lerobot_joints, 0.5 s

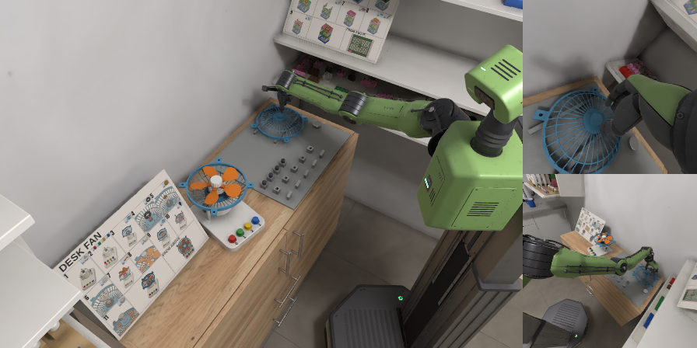R joints 41 46 37 -71 66, 473 -699 916, 0 0 -100, -9 -100 0, 35, tips 15 22 125, 24 71 125, 6 71 126, -10 40 66. Torso joints 756. Base. Camera 545 692 2041, 1 -67 -74, -100 -2 1
{"j1.pos": 41.1, "j2.pos": 46.5, "j3.pos": 36.8, "j4.pos": -71.2, "j5.pos": 65.6, "grip.pos": 36, "thumb_x.pos": 15.0, "thumb_y.pos": 21.7, "thumb_z.pos": 124.6, "index_x.pos": 23.5, "index_y.pos": 71.3, "index_z.pos": 125.2, "middle_x.pos": 6.0, "middle_y.pos": 71.5, "middle_z.pos": 125.5, "ring_x.pos": -9.9, "ring_y.pos": 40.1, "ring_z.pos": 66.4, "t1.pos": 756.0, "forward.pos": 0.0, "left.pos": 0.0, "turn_left.pos": 0.0}

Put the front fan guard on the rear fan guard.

{"j1.pos": 40.0, "j2.pos": 45.1, "j3.pos": 33.1, "j4.pos": -62.5, "j5.pos": 61.7, "grip.pos": 36, "thumb_x.pos": 15.3, "thumb_y.pos": 22.2, "thumb_z.pos": 124.8, "index_x.pos": 23.5, "index_y.pos": 71.5, "index_z.pos": 125.2, "middle_x.pos": 6.0, "middle_y.pos": 71.7, "middle_z.pos": 125.6, "ring_x.pos": -9.9, "ring_y.pos": 40.1, "ring_z.pos": 66.5, "t1.pos": 756.0, "forward.pos": 0.0, "left.pos": 0.0, "turn_left.pos": 0.0}
